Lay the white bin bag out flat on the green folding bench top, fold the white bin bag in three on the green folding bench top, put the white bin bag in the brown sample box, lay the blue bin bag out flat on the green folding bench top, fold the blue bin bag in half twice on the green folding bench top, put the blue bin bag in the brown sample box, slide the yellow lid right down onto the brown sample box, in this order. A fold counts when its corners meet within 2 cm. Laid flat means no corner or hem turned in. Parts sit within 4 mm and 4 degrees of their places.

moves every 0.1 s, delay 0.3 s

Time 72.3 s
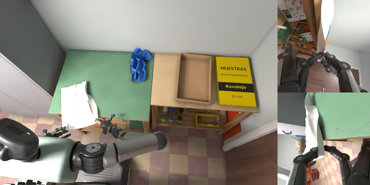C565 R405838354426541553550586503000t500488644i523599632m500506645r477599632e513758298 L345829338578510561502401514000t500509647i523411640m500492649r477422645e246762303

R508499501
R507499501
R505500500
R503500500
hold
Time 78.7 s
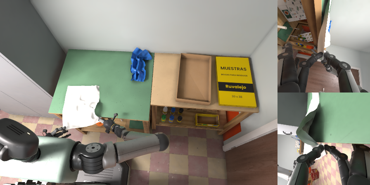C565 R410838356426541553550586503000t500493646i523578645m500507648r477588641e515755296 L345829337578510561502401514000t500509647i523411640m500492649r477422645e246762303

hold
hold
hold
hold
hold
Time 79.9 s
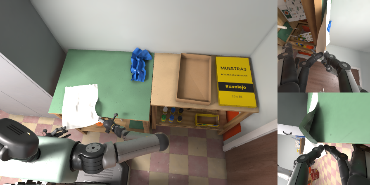C565 R410838356426541553550586503000t500493646i523577645m500507648r477588641e515755296 L345829337578510561502401514000t500509647i523411640m500492649r477422645e246762303

hold
hold
hold
hold
hold
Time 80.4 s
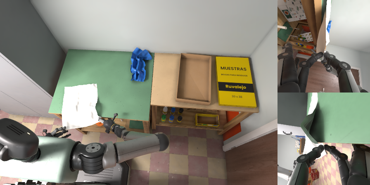C565 R410838356426541553550586503000t500493646i523577645m500507648r477588641e515755296 L345829337578510561502401514000t500509647i523411640m500492649r477422645e246762303

hold
hold
hold
hold
hold
hold
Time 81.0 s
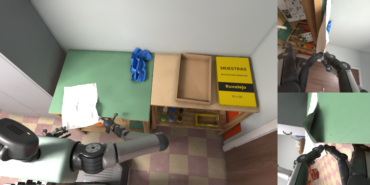C565 R410838356426541553550586503000t500493646i523577645m500507648r477588641e515755296 L345829337578510561502401514000t500509647i523411640m500492649r477422645e246762303

hold
hold
hold
hold
hold
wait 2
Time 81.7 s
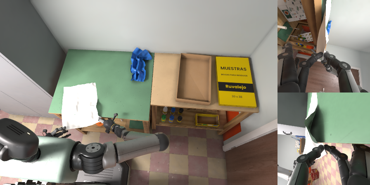C565 R410838356426541553550586503000t500493646i523577645m500507648r477588641e515755296 L345829337578510561502401514000t500509647i523411640m500492649r477422645e246762303

hold
hold
hold
hold
hold
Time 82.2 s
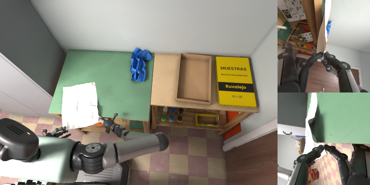C565 R410838356426541553550586503000t500493646i523577645m500507648r477588641e515755296 L345829337578510561502401514000t500509647i523411640m500492649r477422645e246762303

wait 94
R500498499498500502500 L500498501499500500500
R501495500496500504500 L500496503498501500500
R502491502493501506500 L500494506495502500500
R502488502490501508500 L500492509493503500500
R502486502488501510500 L500490511492503500500
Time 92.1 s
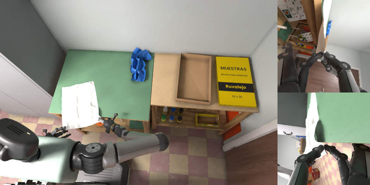C565 R410837356425541552549587501000t500493646i523577645m500507648r477588641e515755296 L345829338578511561502401515000t500509647i523411640m500492649r477422645e246762303

R503485503486501511500 L500489512491503500500
R503484502486501511500 L500489512491504500500
R503483503486502512500 L500488514491504499500
R503484504486502511500 L500488514490504499500
R503483505486502510500 L501487514489503500500
